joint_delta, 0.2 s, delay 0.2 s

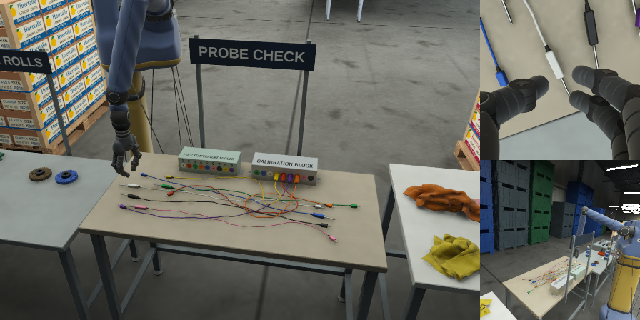R joints 6 115 -116 111 17 4 -143, -108 -819 102, -1 0 -100, -73 -69 1, 23, tips 0 -24 176, 15 22 178, -15 21 178. Torso joints 908. Base. Camera 144 -2406 1123, 13 83 -54, 99 -15 0

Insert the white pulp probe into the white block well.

R485479503499515482344501t500500500i500499500m500500500 B500500500
